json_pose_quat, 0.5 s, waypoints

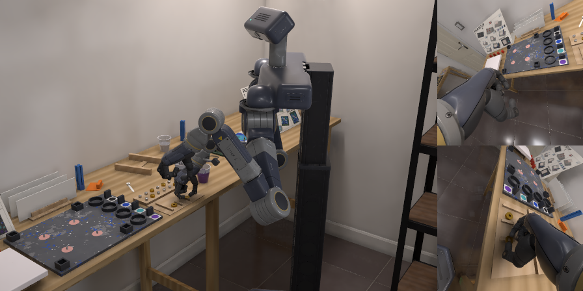R 370 -18 9, 0 1 -100, 77 64 0, 6, tips 18 31 106, 18 61 108, 6 44 72, -10 40 64, -21 39 58. L 322 381 273, 0 0 -100, -100 0 0, 15, tips 17 -26 107, 17 -68 108, 6 -44 74, -10 -40 66, -21 -39 60. Base. Camera 24 1741 934, 11 -92 -36, -99 -12 0
{"right": {"position": [0.370, -0.018, 0.009], "rotation": [0.002, -0.426, -0.905, -0.003], "gripper": 0.006, "thumb": [0.018, 0.031, 0.106], "index": [0.018, 0.061, 0.108], "middle": [0.006, 0.044, 0.072], "ring": [-0.010, 0.040, 0.064], "little": [-0.021, 0.039, 0.058]}, "left": {"position": [0.322, 0.381, 0.273], "rotation": [0.002, 0.708, -0.706, 0.001], "gripper": 0.015, "thumb": [0.017, -0.026, 0.107], "index": [0.017, -0.068, 0.108], "middle": [0.006, -0.044, 0.074], "ring": [-0.010, -0.040, 0.066], "little": [-0.021, -0.039, 0.060]}, "base": [0.000, 0.000, 0.000]}

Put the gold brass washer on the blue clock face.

{"right": {"position": [0.362, -0.043, 0.072], "rotation": [0.002, -0.460, -0.888, -0.002], "gripper": 0.000, "thumb": [0.017, 0.033, 0.105], "index": [0.018, 0.058, 0.106], "middle": [0.006, 0.044, 0.067], "ring": [-0.010, 0.040, 0.060], "little": [-0.021, 0.040, 0.054]}, "left": {"middle": [0.006, -0.044, 0.073]}}
